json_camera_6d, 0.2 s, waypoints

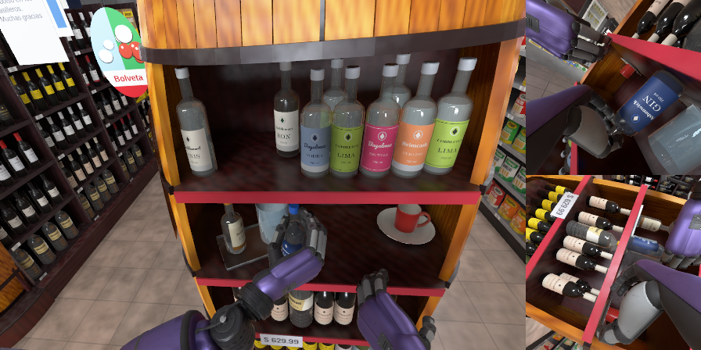R 390 371 758, 69 -8 72, -69 -35 63, 106, tips 26 16 218, 37 148 220, 7 147 219, -22 149 213, -48 152 191. L 95 145 815, 3 -73 68, -99 4 9, 26, tips 27 -57 217, 36 -109 220, 7 -109 219, -22 -105 213, -48 -108 191. Camera 779, -8 -84 -54
{"right": {"position": [0.390, 0.371, 0.758], "rotation": [-0.196, 0.934, 0.298, -0.694, -0.346, 0.631], "gripper": 0.106, "thumb": [0.026, 0.016, 0.218], "index": [0.037, 0.148, 0.220], "middle": [0.007, 0.147, 0.219], "ring": [-0.022, 0.149, 0.213], "little": [-0.048, 0.152, 0.191]}, "left": {"position": [0.095, 0.145, 0.815], "rotation": [0.096, 0.681, 0.726, -0.995, 0.041, 0.093], "gripper": 0.026, "thumb": [0.027, -0.057, 0.217], "index": [0.036, -0.109, 0.220], "middle": [0.007, -0.109, 0.219], "ring": [-0.022, -0.105, 0.213], "little": [-0.048, -0.108, 0.191]}}

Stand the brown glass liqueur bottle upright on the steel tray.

{"right": {"position": [0.390, 0.371, 0.758], "rotation": [-0.196, 0.934, 0.298, -0.694, -0.346, 0.631], "gripper": 0.106, "thumb": [0.026, 0.016, 0.218], "index": [0.037, 0.148, 0.220], "middle": [0.007, 0.148, 0.219], "ring": [-0.022, 0.148, 0.213], "little": [-0.048, 0.152, 0.191]}, "left": {"position": [0.095, 0.141, 0.811], "rotation": [0.094, 0.681, 0.726, -0.995, 0.039, 0.092], "gripper": 0.011, "thumb": [0.028, -0.076, 0.211], "index": [0.036, -0.097, 0.216], "middle": [0.007, -0.102, 0.217], "ring": [-0.022, -0.104, 0.213], "little": [-0.048, -0.109, 0.191]}}
